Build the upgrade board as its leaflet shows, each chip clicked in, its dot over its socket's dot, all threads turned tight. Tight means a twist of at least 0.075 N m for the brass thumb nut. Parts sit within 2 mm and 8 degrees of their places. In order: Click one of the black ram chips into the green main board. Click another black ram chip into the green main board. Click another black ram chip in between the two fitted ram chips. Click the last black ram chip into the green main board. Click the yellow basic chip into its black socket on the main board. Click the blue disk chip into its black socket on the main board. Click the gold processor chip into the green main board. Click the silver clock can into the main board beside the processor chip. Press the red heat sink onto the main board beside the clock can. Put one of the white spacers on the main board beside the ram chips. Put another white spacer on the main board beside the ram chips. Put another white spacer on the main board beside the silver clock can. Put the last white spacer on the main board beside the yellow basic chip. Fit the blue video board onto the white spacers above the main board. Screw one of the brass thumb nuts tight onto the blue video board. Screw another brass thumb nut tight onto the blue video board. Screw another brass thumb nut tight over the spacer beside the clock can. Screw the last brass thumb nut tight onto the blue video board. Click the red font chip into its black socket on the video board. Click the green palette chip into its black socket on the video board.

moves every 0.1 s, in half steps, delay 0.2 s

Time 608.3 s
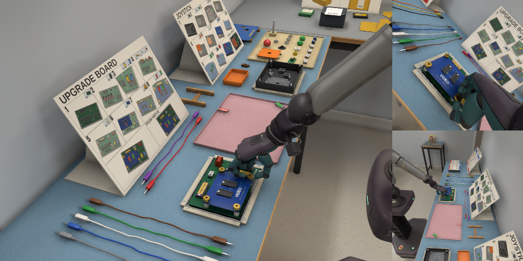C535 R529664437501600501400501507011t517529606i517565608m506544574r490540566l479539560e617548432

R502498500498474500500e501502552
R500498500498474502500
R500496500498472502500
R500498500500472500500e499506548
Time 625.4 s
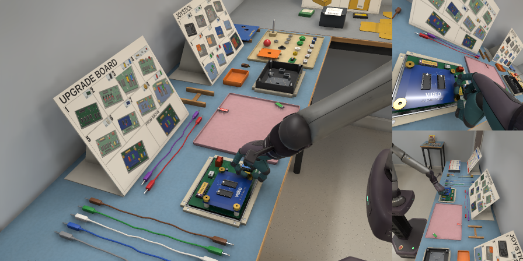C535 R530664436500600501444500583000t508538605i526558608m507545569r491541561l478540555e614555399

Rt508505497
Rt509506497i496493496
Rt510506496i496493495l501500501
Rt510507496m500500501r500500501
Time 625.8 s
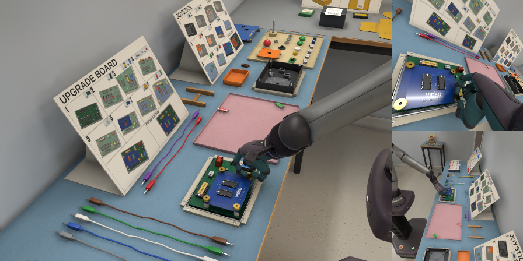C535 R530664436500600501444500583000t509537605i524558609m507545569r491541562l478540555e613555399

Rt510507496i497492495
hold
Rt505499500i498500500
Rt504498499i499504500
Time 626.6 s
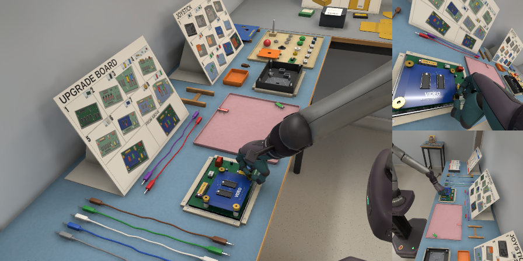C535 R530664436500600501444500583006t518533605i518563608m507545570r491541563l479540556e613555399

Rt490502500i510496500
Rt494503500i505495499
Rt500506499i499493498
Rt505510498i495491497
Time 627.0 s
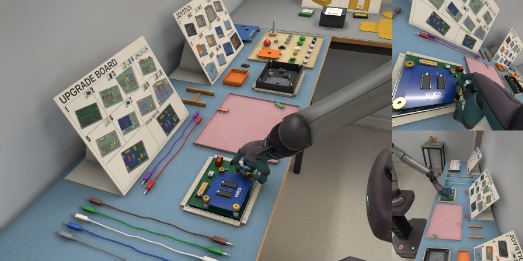C535 R530664436500600501444500583005t508533606i528561608m507545570r491541563l479540556e613555399

Rt506510497i494491496
Rt507506498i496493497
hold
Rt508506497i497493496
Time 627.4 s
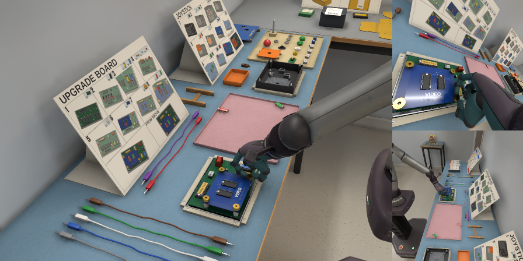C535 R530664436500600501444500583000t509537606i525558608m507545570r491541563l479540556e613555399

Rt508506496i496493495
Rt508506496
Rt509507496i496493496
Rt509507496
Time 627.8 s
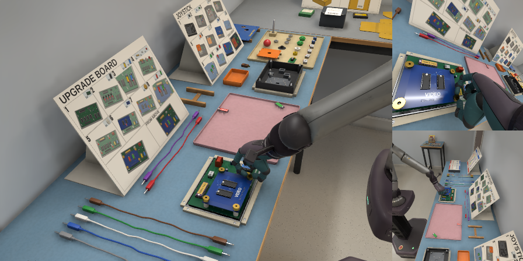C535 R530664436500600500444500583001t511536606i523559608m507545570r491541563l479540556e613555399

Ri497492496
Rt508508496
Rt505505497i500495497
Rt505500499i500502499
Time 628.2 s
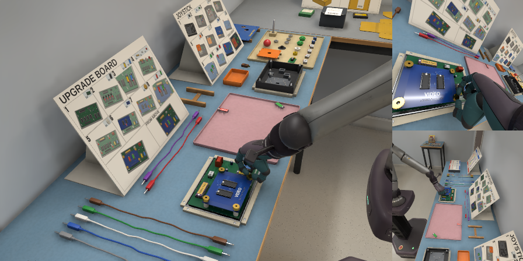C535 R530664437500600501444500583002t515535606i518559608m507545570r491541563l479540556e614555399

Rt504497500i499506500
Ri499505500
Rt501497500
hold
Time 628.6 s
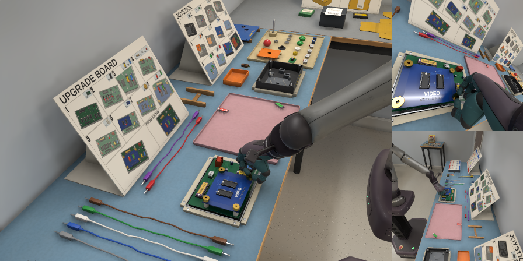C535 R530664436500600501444500583007t519533606i518563608m507545570r491541563l479540556e613555399

Ri501500500
Ri500501500
Rt499499501m500499502r500500501l500500501
Rt498498501m500499504r499500502l500500502
Rt499498501m500499504
Rt499497500i500501500r500500502
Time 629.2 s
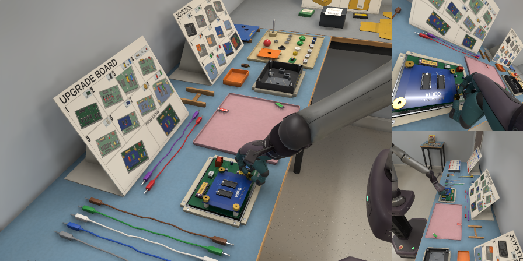C535 R530664436500600501444500583010t518530606i518565608m507544573r490541564l479540558e613555399

Rt500498500l500499501
Rr500499501
Rr500499501
Rl500500501
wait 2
R502490502
R502478506498502500500
R499468518498506500500
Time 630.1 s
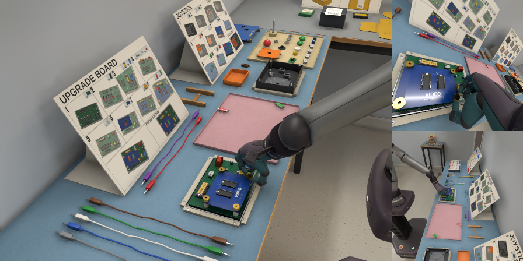C535 R530663436500600501444500583012t518528606i518566608m507544574r490540566l478540560e613555399

R496462538498512500500
R492462569500520500500
R490466595500528500500
R487472615500536500500
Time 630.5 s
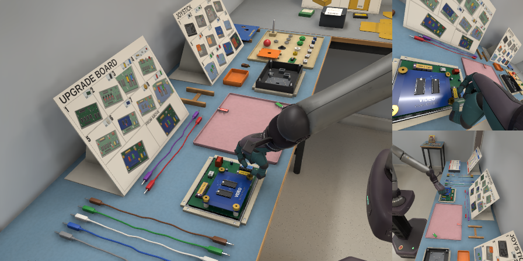C535 R529658443500600500450500587012t518528606i518566608m507544574r490540566l478540560e615553403

R486480629500542500500
R484484635500544500500
R485490639500544500500
R485494639500544500500
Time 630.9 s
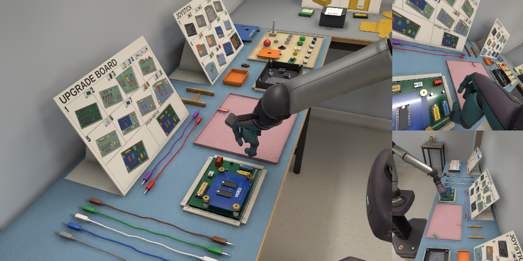C535 R527655460500600499468501595012t518528606i518566608m507544574r490540566l478540560e606555405

R487496641500544500500
R487500639502544500500
R487502639502544500500
R487508639502544500500
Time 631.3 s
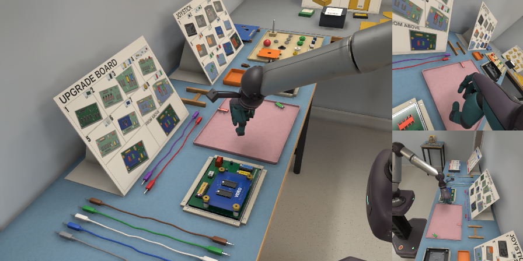C535 R524654483500600499493501600012t518528606i518566608m507544574r490540566l478540560e591560409

R485512639500544502500
R487516639500544502500
R486522635500544502500
R488530627500540500500
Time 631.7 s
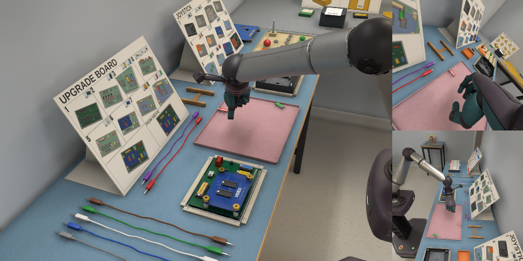C535 R521656505500600500518500598012t518528606i518566608m507544574r490540566l478540560e575569418

R489536615500536500500
R491544587500528500500
R496546560500520500500
R500538530
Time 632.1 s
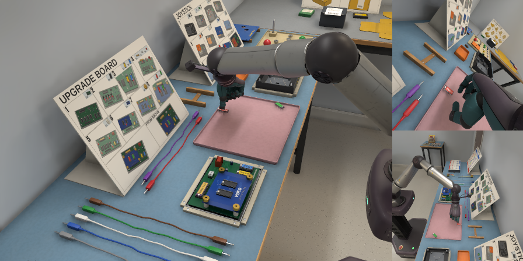C535 R519662526501600499539500592012t518528606i518566608m507544574r490540566l478540560e563580432

R501526514
R502514504
hold
hold
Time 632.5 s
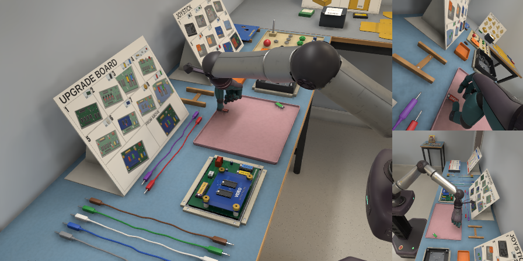C535 R519666528501600499542500591012t518528606i518566608m507544574r490540566l478540560e560585435

R502500500
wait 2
R502502500
R502506500502502502500
R502510500502504502500
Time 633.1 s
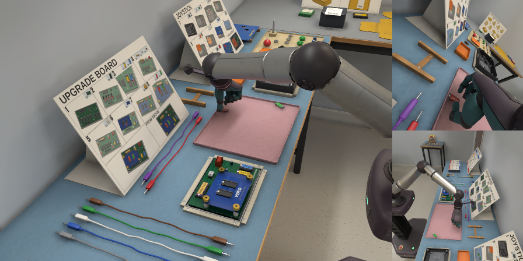C535 R519667528501600499542500591012t518528606i518566608m507544574r490540566l478540560e559585435

R502512500
R502514500
R502514500
R502514500
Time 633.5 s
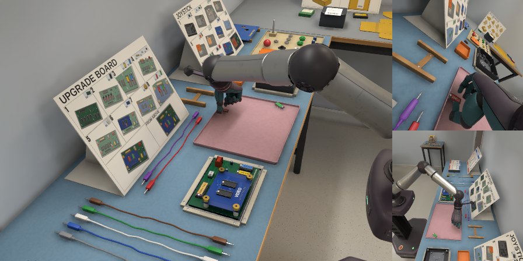C535 R518669528500600500544500590012t518528606i518566608m507544574r490540566l478540560e559586435

R502512500
hold
R502504500
hold
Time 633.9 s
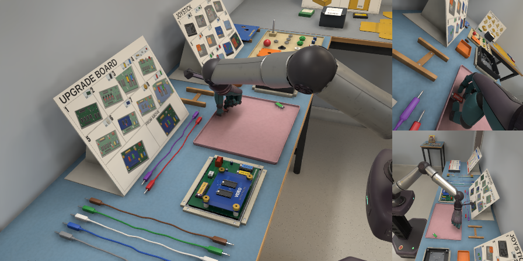C535 R518671528500600500544500590012t518528606i518566608m507544574r490540566l478540560e558587435

Rt500505500i500495500
hold
Ri500495500
Ri501495500
